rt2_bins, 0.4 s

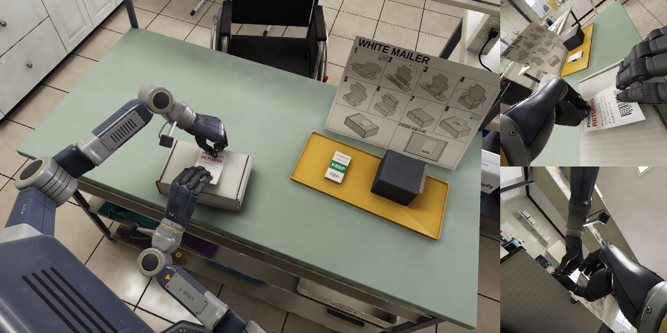R 500 50 963, 90 -31 -30, 35 11 93, 29, tips 18 20 125, 21 64 125, 4 63 125, -12 64 122, -28 65 110. L 599 42 937, 0 -8 -100, -26 96 -7, 0, tips 13 -44 123, 21 -49 125, 4 -50 124, -13 -51 121, -27 -53 109. Base. Camera 68 -159 1753, 53 9 -84, 24 -97 4

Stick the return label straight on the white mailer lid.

0 126 110 140 141 157 142 240 129 143 125 128 123 126 128 126 127 128 126 128 128 126 128 127 128 128 128 128 128 255 128 128 128 128 128 128 128 128 128 128 128 128 128 128 128 128 128 128
